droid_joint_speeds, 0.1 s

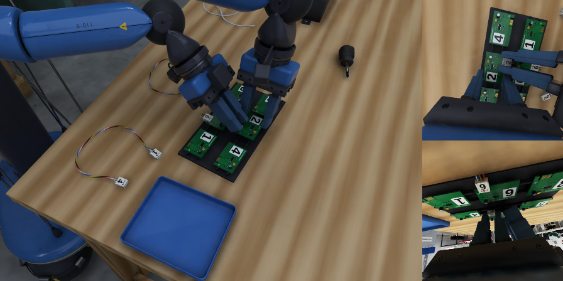R joints -41 31 60 -31 -60 49, 636 134 41, 68 0 -74, 0 100 -1, 14. L joints 2 40 51 15 -92 89, 659 173 34, -1 -26 -96, -100 0 1, 39. Torso joints 668. Camera 808 -234 506, -32 52 -79, 85 52 -1

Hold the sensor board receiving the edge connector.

[0.00, 0.02, -0.13, -0.03, 0.09, 0.06, 1.00, -0.01, -0.02, -0.10, -0.03, 0.12, -0.07, 1.00, 0.000]
